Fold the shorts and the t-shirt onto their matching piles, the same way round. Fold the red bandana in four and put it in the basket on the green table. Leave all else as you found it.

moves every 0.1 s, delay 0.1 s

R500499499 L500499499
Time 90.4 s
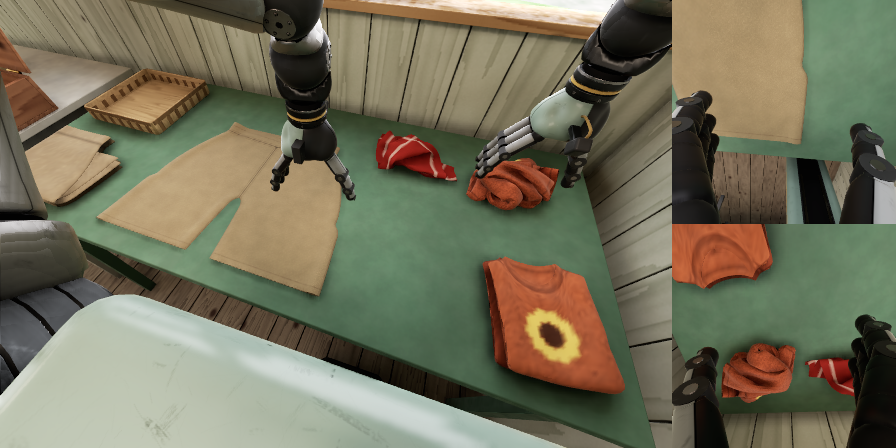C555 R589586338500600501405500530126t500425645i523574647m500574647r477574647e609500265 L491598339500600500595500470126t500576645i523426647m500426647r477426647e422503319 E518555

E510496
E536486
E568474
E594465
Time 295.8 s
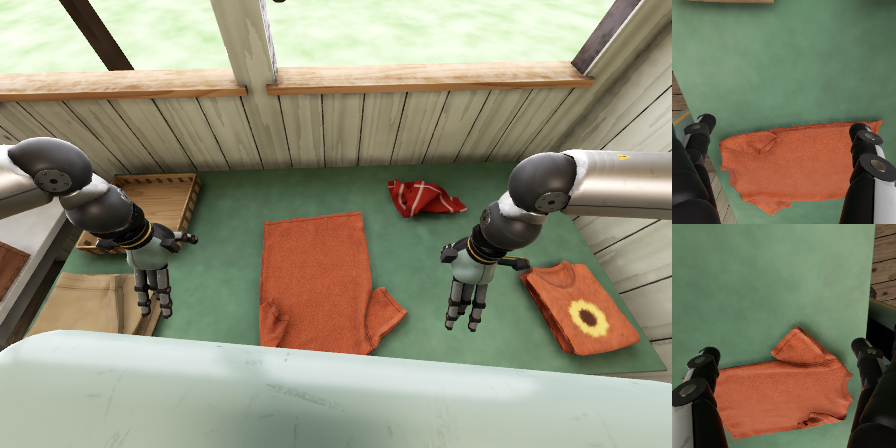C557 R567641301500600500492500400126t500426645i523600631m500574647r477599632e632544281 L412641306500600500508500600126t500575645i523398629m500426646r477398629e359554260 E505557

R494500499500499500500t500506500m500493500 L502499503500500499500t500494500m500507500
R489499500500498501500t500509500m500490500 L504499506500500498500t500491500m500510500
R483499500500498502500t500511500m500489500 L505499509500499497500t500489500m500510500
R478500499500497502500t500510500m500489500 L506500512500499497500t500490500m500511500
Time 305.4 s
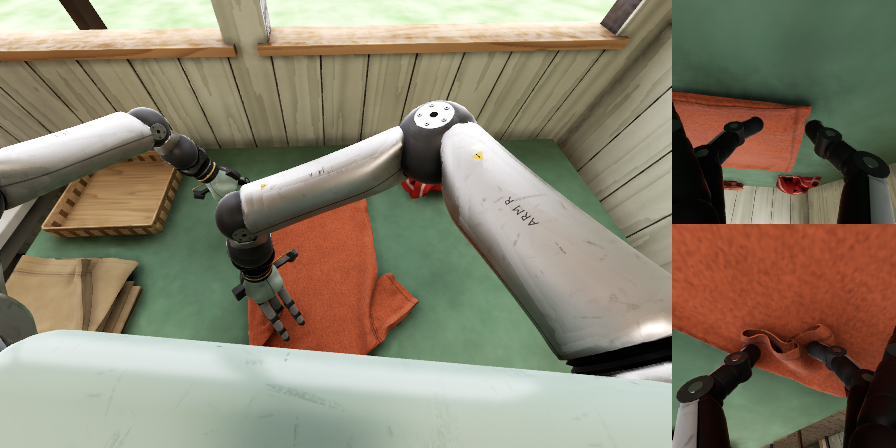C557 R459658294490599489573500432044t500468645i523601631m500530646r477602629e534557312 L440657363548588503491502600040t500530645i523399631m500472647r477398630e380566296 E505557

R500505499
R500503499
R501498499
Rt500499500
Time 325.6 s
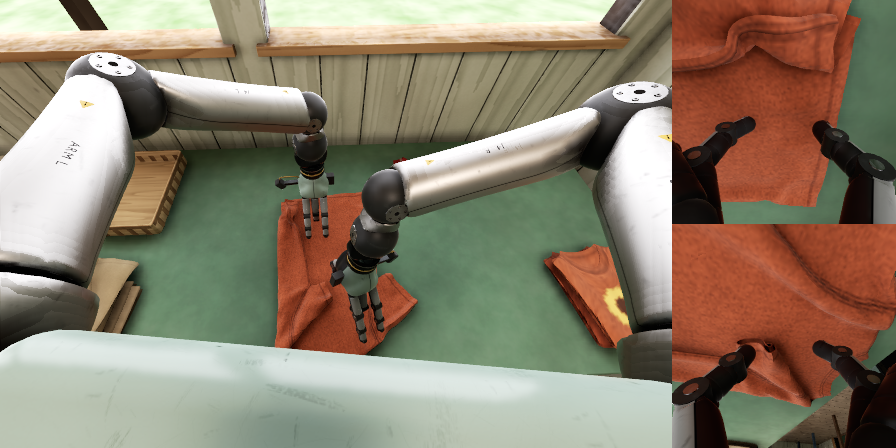C557 R507649296483598490550500414055t500463645i523602629m500536647r477602629e587552313 L486658361499600500491500600055t500537645i523398629m500465646r477398629e432550325 E505557

R500499499
hold
hold
R503497499t500504500m500496500 L501497499t500496500m500503500
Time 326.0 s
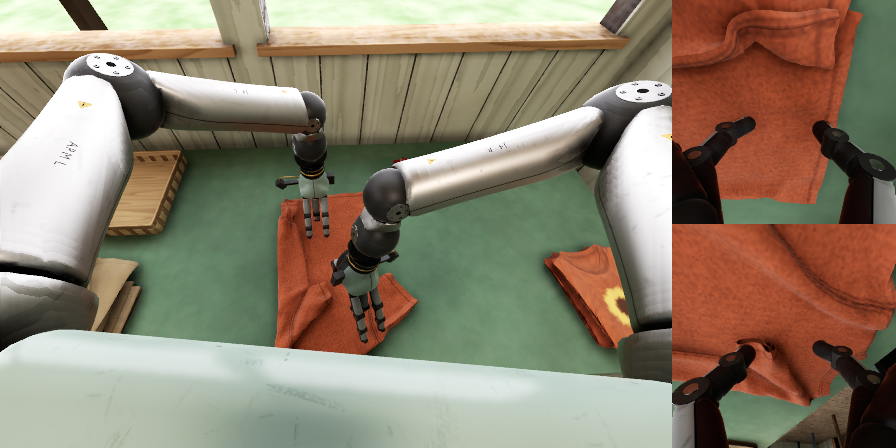C557 R507649296483598490550500414055t500463645i523602629m500536647r477602629e587552313 L487657362500600500491500600055t500537645i523398629m500465646r477398629e432550325 E505557

R506495500500499501500t500505500m500495500 L502494500t500495500m500505500
R510492501499499502500t500505500m500495500 L505489501t500495500
R514491501499499502500t500505500m500495500 L507487501t500495500m500505500
R517490501499499502500i500500501m500495499 L509485501t500496499i500500501m500505499
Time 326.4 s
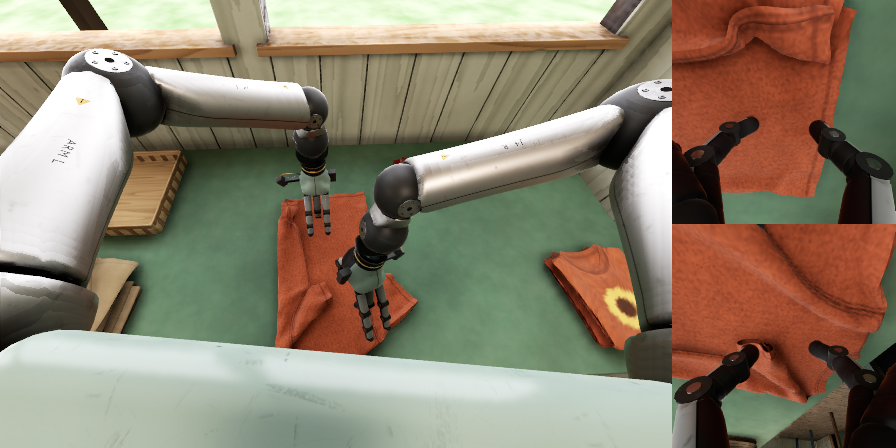C557 R510647296482598489551500414048t500466645i523602629m500532647r477602629e591551311 L488655362500600500491500600048t500534645i523398629m500468647r477398629e433549325 E505557

R517490501498498503500t500510498i500497503m500485496r500496504 L510485502t500489497i500503503m500515496r500503503
R517490501498498503500t500501500i500500501m500499500r500501500 L510487503t500498500i500500501m500502500r500499500
R518492501498498503500t500501500 L511488503t500494499i500502502m500507499r500502502
R517495502498498502500t500498501i500501499 L512491503t500503501i500499499m500494502r500499499
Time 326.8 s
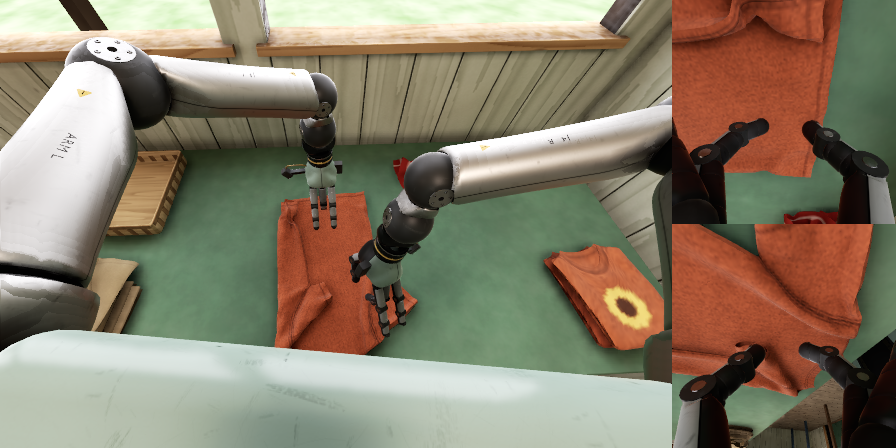C557 R518643297478596486553500415033t500472644i523602630m500523645r477602630e602548306 L492649364500600500491500600033t500527644i523398630m500477645r477398629e436546326 E505557

R517497502498498502500 L512493503
R516498502499499502500t500499500i500502498e519495488 L512496504i500498498r500497497
R516499501500499501500e516495489 L513497504i500497497
R516500501500499501500 L515498504r500496497
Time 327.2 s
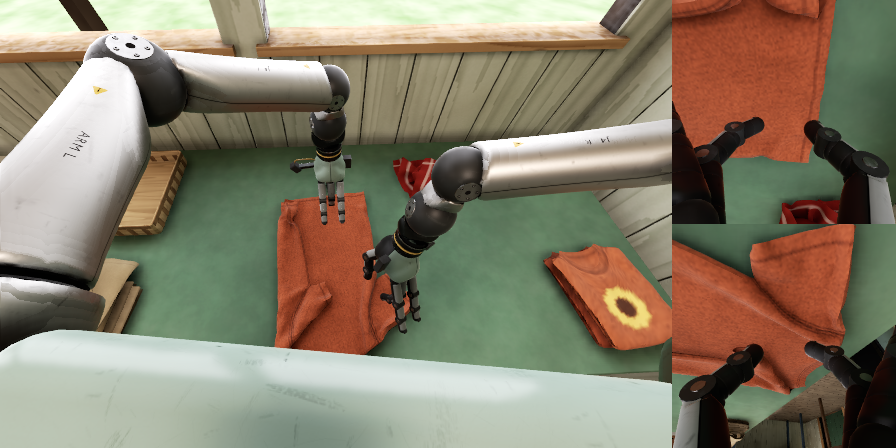C557 R524642298475595484555500417040t500471645i523600631m500528647r477602630e611547301 L497647366500600500491500600038t500529645i523400631m500473646r477400632e441545326 E505557

R516501501499499501500 L515498504
R516500502499498501500 L516497504
R515501502 L517498504r500499499
R515502501499499500500 L517498505
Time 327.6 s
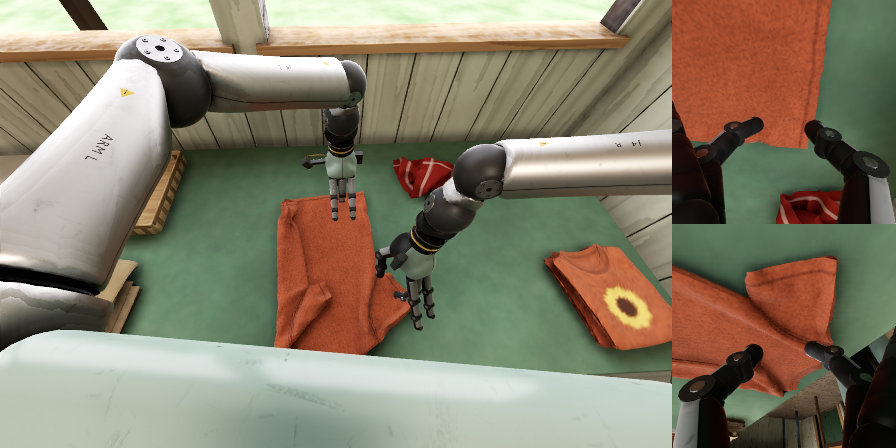C557 R532642299474595482557500418040t500470645i523600631m500528647r477602630e618547295 L505646368500600500491500600039t500529645i523400631m500472646r477397629e449546326 E505557

R515504501499499501500 L518498506
R515505502 L519498506
R515505502500499500500 L519499505
R513505501500498500500 L517499505
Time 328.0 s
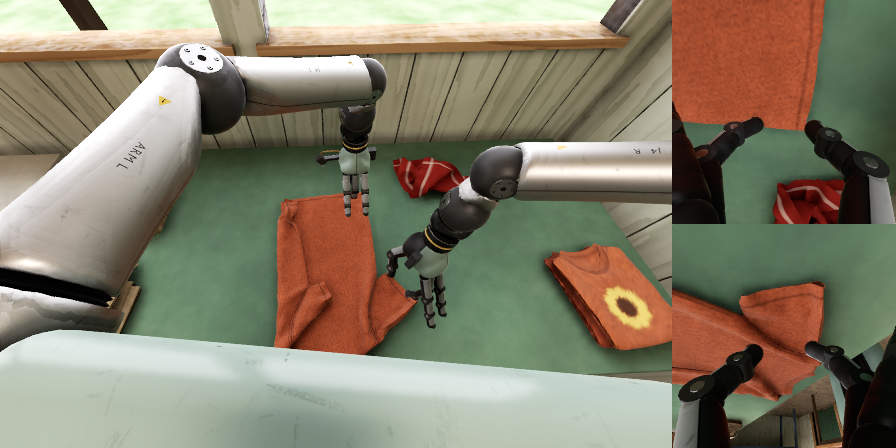C557 R539644301473594481558500419040t500470645i523600631m500528647r477602630e623548290 L513645371500600500491500600039t500530645i523400631m500472646r477397629e460547324 E505557

R510505500499499501500 L515499504500500499500
R506504500 L510499503
R504503500500500500500 L507499501
L503499500
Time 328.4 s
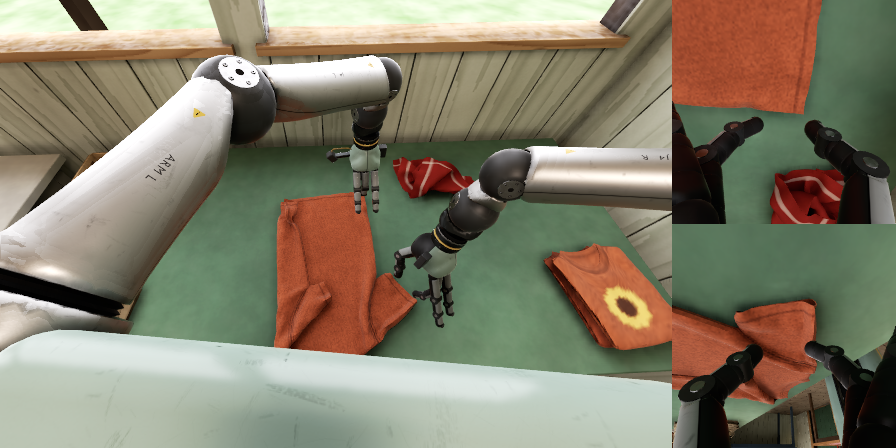C557 R543646301472594480559500419040t500470645i523600631m500528647r477602630e625549287 L519645373500600500491500600039t500530645i523400631m500472646r477397629e470549322 E505557

R500500499
hold
hold
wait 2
R498499500 L497499498
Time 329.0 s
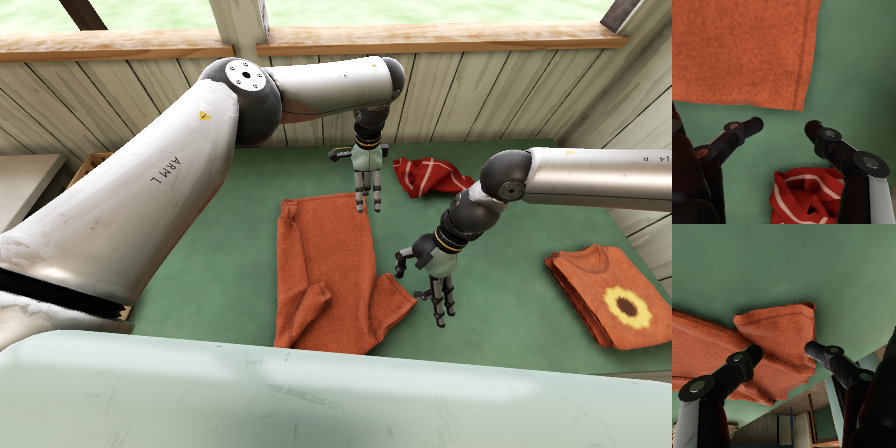C557 R544646301472594480560500420040t500470645i523600631m500528647r477602630e626549287 L520645374500600500491500600039t500530645i523400631m500472646r477397629e472550321 E505557

R497499500 L496499498
hold
hold
hold
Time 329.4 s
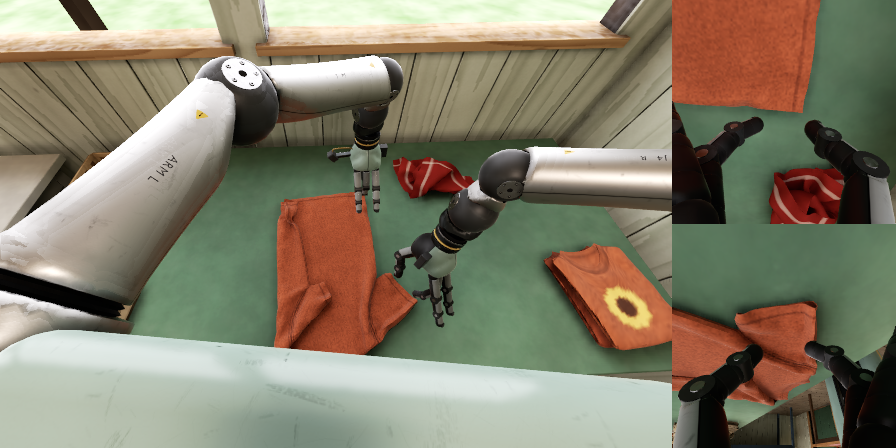C557 R544646301472594480559500420040t500470645i523600631m500528647r477602630e626549287 L519645374500600500491500600039t500530645i523400631m500472646r477397629e471549321 E505557

R499501499 L499501498
R498503499 L498504498
R497506499501500499500 L498507497
R497507500 L498509498
R497509500501500498500 L498511498
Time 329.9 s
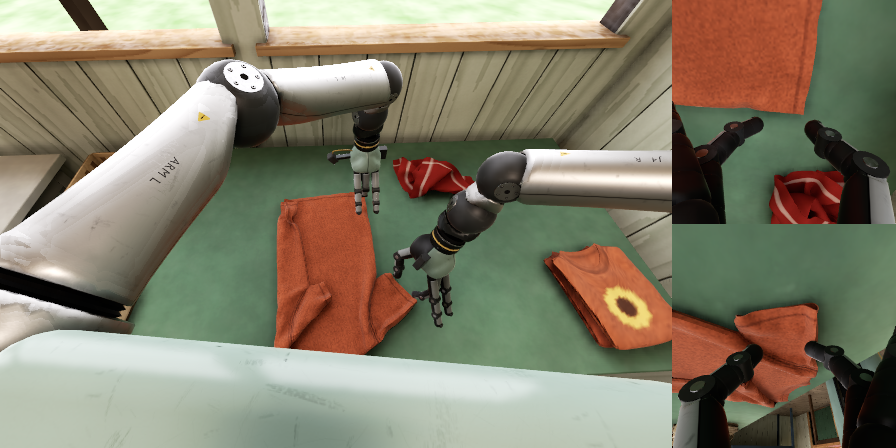C557 R543648301473594480560500420040t500470645i523600631m500528647r477602630e625550288 L519647373500600500491500600039t500530645i523400631m500472646r477397629e471551321 E505557

R497510500 L498512497
R496510500501500499500 L498512497
R496510500501500499500 L498512498
R497509499501500499500e494502507 L498511498
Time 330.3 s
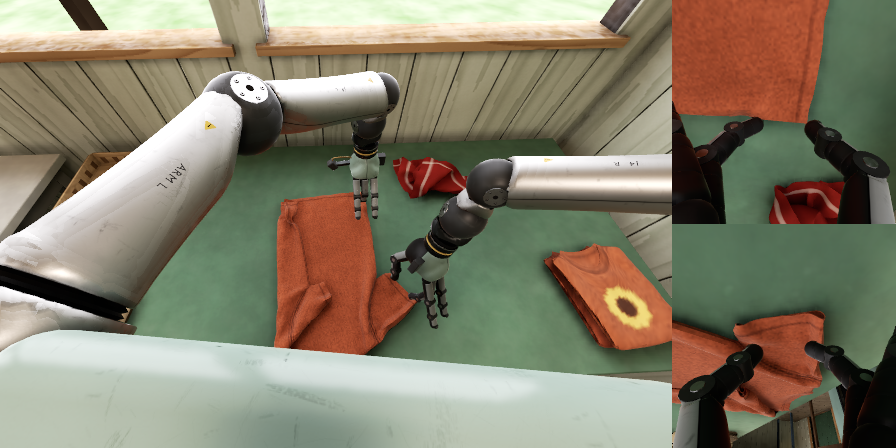C557 R542652302475595481560500420040t500470645i523600631m500528647r477602630e623552290 L519653373500600500491500600039t500530645i523400631m500472646r477397629e471554321 E505557

R498508499501500499500 L498508497
R498505500501500499500 L498505498
R498503499 L498504498
hold
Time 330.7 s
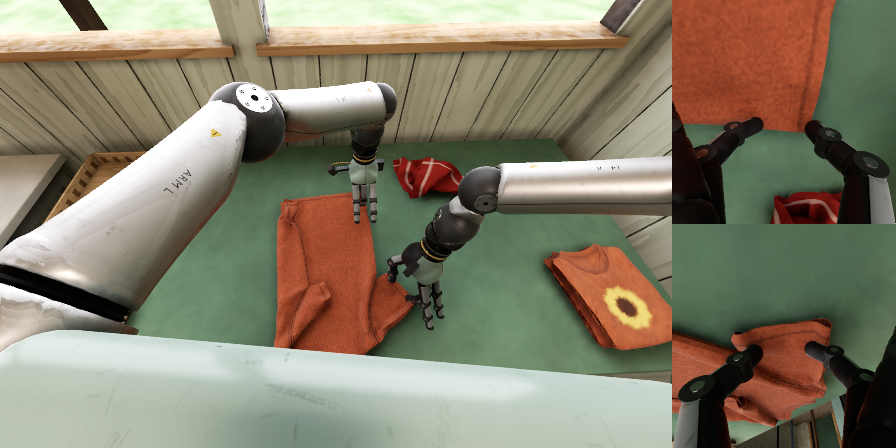C557 R541656302476595482560500420040t500470645i523600631m500528647r477602630e621553292 L519657373500600500491500600039t500530645i523400631m500472646r477397629e472557321 E505557

R499500499
hold
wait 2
R499501499 L499501498
R499503499 L499503498
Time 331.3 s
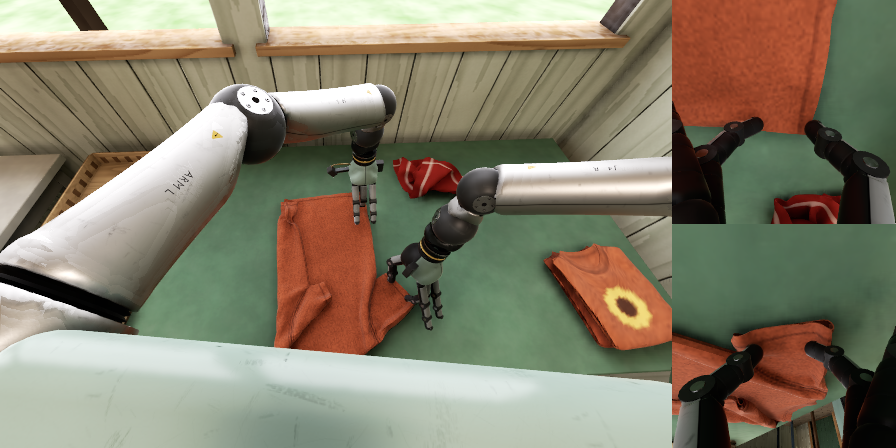C557 R541657302476595482560500420040t500470645i523600631m500528647r477602630e621554293 L519657373500600500491500600039t500530645i523400631m500472646r477397629e472557321 E505557

R499504499 L499504498
R499504499 L498503499
R499504499500501499500 L498503499
R498504499 L499504498
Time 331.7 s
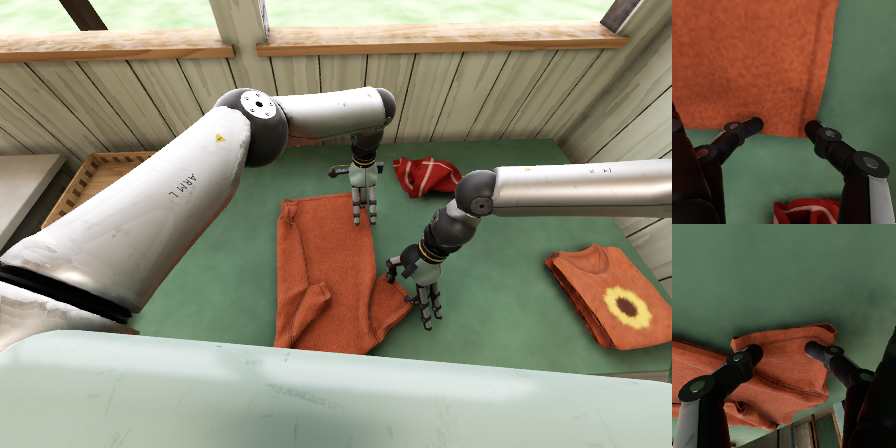C557 R541658302476595482560500420040t500470645i523600631m500528647r477602630e620555293 L519659372500600500491500600039t500530645i523400631m500472646r477397629e472558320 E505557

R498504499 L499504498
R499504499 L498504498
R500499499 L498497498
hold
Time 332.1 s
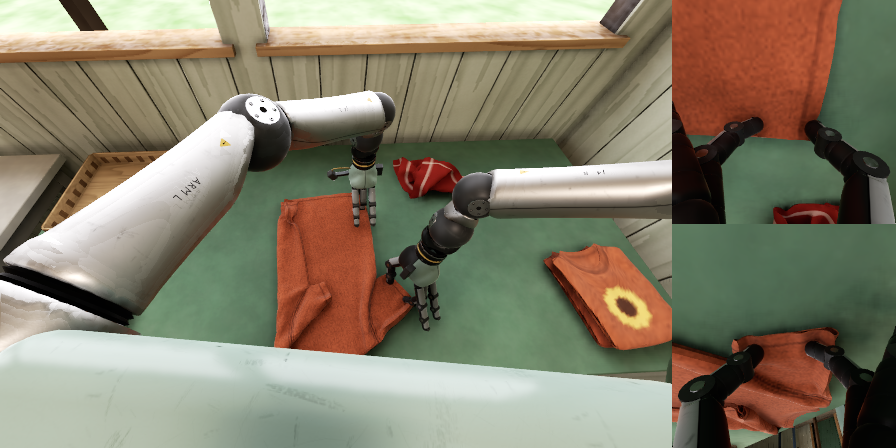C557 R541660302476596483559500419039t500471644i523600631m500528647r477602630e620556293 L519661373500600500491500600039t500530645i523400631m500472646r477397629e473560320 E505557

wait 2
R499499499t500499501
hold
R499500499
L499501499
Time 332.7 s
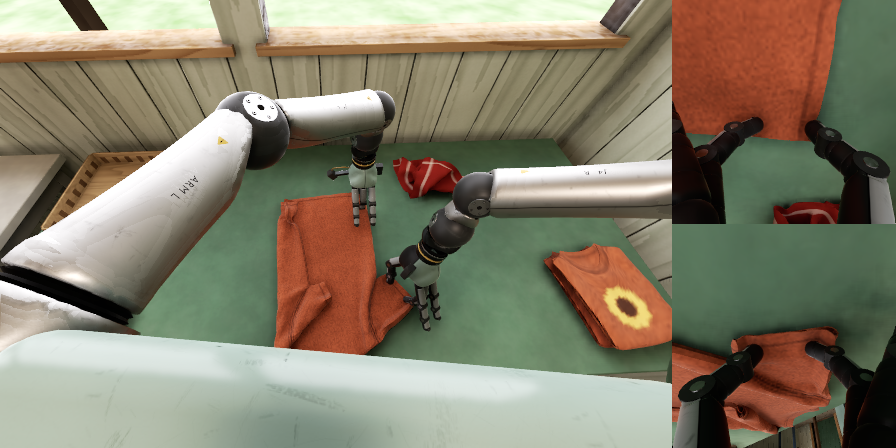C557 R541660302476596483559500419040t500470645i523600631m500528647r477602630e620556293 L519660372500600500491500600040t500530645i523400631m500472646r477397629e473559320 E505557

R499501499 L499502499
L499502498
L498502498
R499502499 L498502498
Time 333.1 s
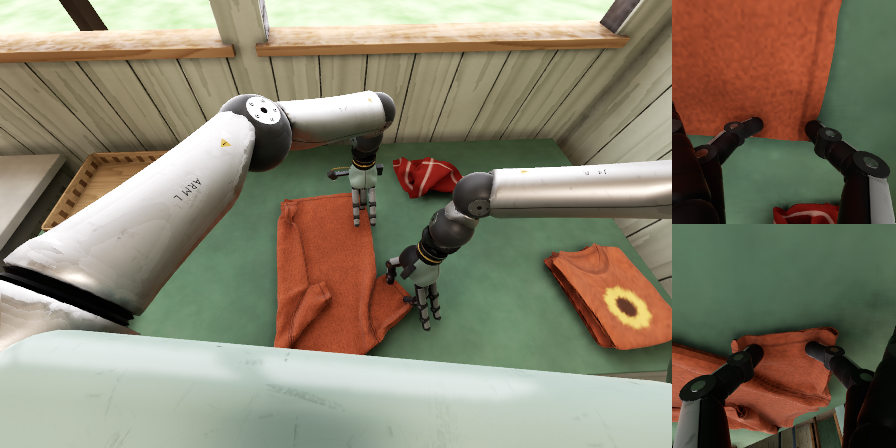C557 R541660302476596483559500419040t500471645i523601631m500528647r477602630e620556293 L519661373500600500491500600040t500530645i523400631m500472646r477397629e473560320 E505557

L498502498
Rt500498500
R499501499 Lm500499501
L498502499
hold
Lm500499501
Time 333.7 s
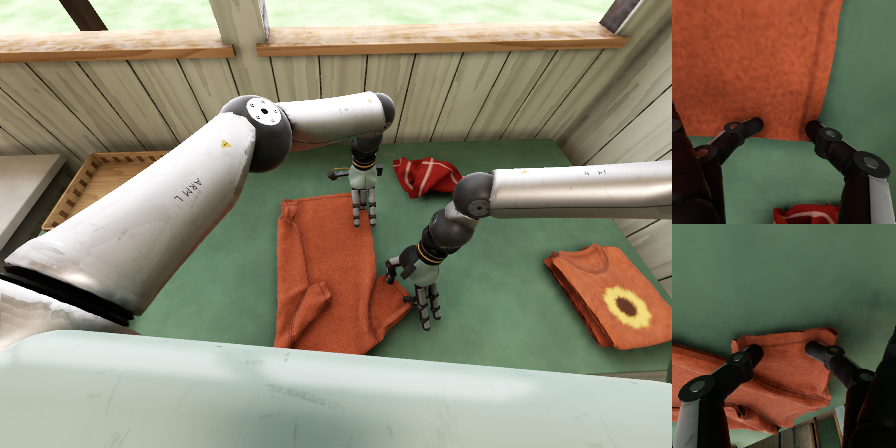C557 R541660302476596483559500419040t500471645i523601631m500528647r477602630e620556293 L519661373500600500491500600040t500530645i523400631m500472646r477397629e474560320 E505557

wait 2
Rt500502500i500502498m500497500 L498502498t500497500i500498498m500503500
R499502499t500504500m500495500 L498502497t500495500m500504500
L498502497m500504500
Rt500504500m500495500 L498502497t500496500m500504500
